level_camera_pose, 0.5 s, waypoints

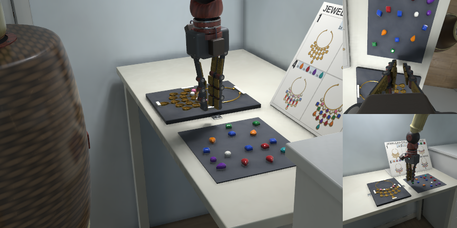R 70 398 999, 1 100 1, -87 1 -49, 19. Camera 1246, -2 39 92, 100 6 0
R518599500501600501413501451019

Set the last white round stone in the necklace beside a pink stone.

R523602461500600500411500455019
